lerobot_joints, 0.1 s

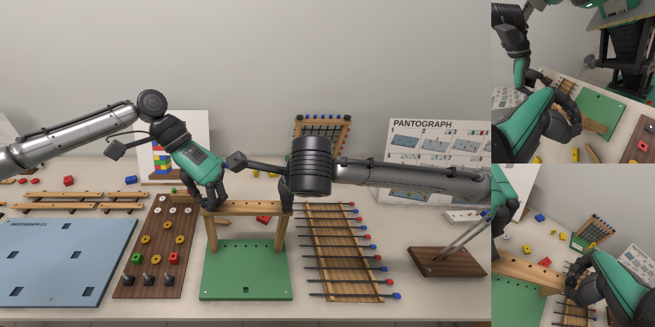R joints 83 44 -83 130 45 -99 94, 422 -91 992, 0 0 -100, 97 -24 0, 17, tips 15 30 124, 23 61 125, 6 63 125, -10 43 56, -22 42 51. L joints 80 45 -75 98 115 -81 -69, 422 89 994, 0 -1 -100, 47 88 0, 18, tips 15 -29 124, 24 -61 125, 7 -63 125, -10 -43 56, -22 -42 51. Torso joints 290. Base. Head 0 35. Camera 123 0 1355, 77 0 -64, 0 -100 0
{"right_j1.pos": 82.8, "right_j2.pos": 44.3, "right_j3.pos": -83.4, "right_j4.pos": 130.0, "right_j5.pos": 45.5, "right_j6.pos": -98.6, "right_j7.pos": 94.3, "right_grip.pos": 18, "right_thumb_x.pos": 14.5, "right_thumb_y.pos": 29.7, "right_thumb_z.pos": 123.9, "right_index_x.pos": 23.4, "right_index_y.pos": 61.2, "right_index_z.pos": 124.8, "right_middle_x.pos": 5.5, "right_middle_y.pos": 63.0, "right_middle_z.pos": 125.4, "right_ring_x.pos": -10.3, "right_ring_y.pos": 43.2, "right_ring_z.pos": 56.1, "right_little_x.pos": -21.7, "right_little_y.pos": 41.6, "right_little_z.pos": 50.8, "left_j1.pos": 80.2, "left_j2.pos": 45.4, "left_j3.pos": -75.4, "left_j4.pos": 97.7, "left_j5.pos": 114.9, "left_j6.pos": -81.0, "left_j7.pos": -68.9, "left_grip.pos": 19, "left_thumb_x.pos": 15.2, "left_thumb_y.pos": -29.0, "left_thumb_z.pos": 124.2, "left_index_x.pos": 23.8, "left_index_y.pos": -61.2, "left_index_z.pos": 125.2, "left_middle_x.pos": 6.5, "left_middle_y.pos": -62.8, "left_middle_z.pos": 125.3, "left_ring_x.pos": -9.8, "left_ring_y.pos": -43.4, "left_ring_z.pos": 55.6, "left_little_x.pos": -21.9, "left_little_y.pos": -42.0, "left_little_z.pos": 51.2, "t1.pos": 290.0, "forward.pos": 0.0, "left.pos": 0.0, "turn_left.pos": 0.0, "pan.pos": 0.0, "tilt.pos": 35.4}

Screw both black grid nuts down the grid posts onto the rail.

{"right_j1.pos": 82.8, "right_j2.pos": 45.2, "right_j3.pos": -83.3, "right_j4.pos": 130.5, "right_j5.pos": 45.6, "right_j6.pos": -96.9, "right_j7.pos": 92.1, "right_grip.pos": 3, "right_thumb_x.pos": 14.0, "right_thumb_y.pos": 32.7, "right_thumb_z.pos": 123.4, "right_index_x.pos": 23.4, "right_index_y.pos": 59.7, "right_index_z.pos": 124.8, "right_middle_x.pos": 5.5, "right_middle_y.pos": 60.5, "right_middle_z.pos": 124.9, "right_ring_x.pos": -10.6, "right_ring_y.pos": 43.4, "right_ring_z.pos": 56.0, "right_little_x.pos": -21.0, "right_little_y.pos": 40.8, "right_little_z.pos": 51.4, "left_j1.pos": 79.9, "left_j2.pos": 46.3, "left_j3.pos": -75.4, "left_j4.pos": 98.8, "left_j5.pos": 114.3, "left_j6.pos": -79.3, "left_j7.pos": -66.5, "left_grip.pos": 4, "left_thumb_x.pos": 14.7, "left_thumb_y.pos": -31.0, "left_thumb_z.pos": 123.7, "left_index_x.pos": 23.3, "left_index_y.pos": -60.7, "left_index_z.pos": 124.7, "left_middle_x.pos": 6.5, "left_middle_y.pos": -61.3, "left_middle_z.pos": 124.8, "left_ring_x.pos": -9.8, "left_ring_y.pos": -43.4, "left_ring_z.pos": 55.7, "left_little_x.pos": -21.3, "left_little_y.pos": -41.4, "left_little_z.pos": 51.8, "t1.pos": 290.0, "forward.pos": -0.1, "left.pos": 0.0, "turn_left.pos": 0.0, "pan.pos": -0.1, "tilt.pos": 35.4}
